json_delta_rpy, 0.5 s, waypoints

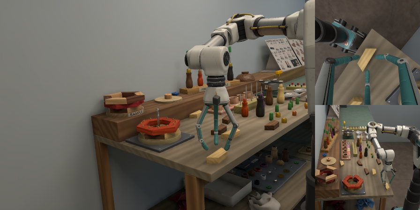R 336 22 48, 0 5 -100, 100 -4 0, 59, tips 0 -36 199, 31 18 199, -31 18 199. Base. Camera -88 832 403, 62 -75 -22, -78 -62 -7

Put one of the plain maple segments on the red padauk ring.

{"arm": {"position": {"x": -0.5, "y": -0.2, "z": -30.5}, "thumb": {"thumb_x": 0.0, "thumb_y": -0.7, "thumb_z": -0.1}, "index": {"index_x": -0.4, "index_y": -0.3, "index_z": 0.0}, "middle": {"middle_x": 0.1, "middle_y": 0.2, "middle_z": 0.0}}, "base": {"forward": 0.1, "left": 0.0, "turn_left": 0.0}}
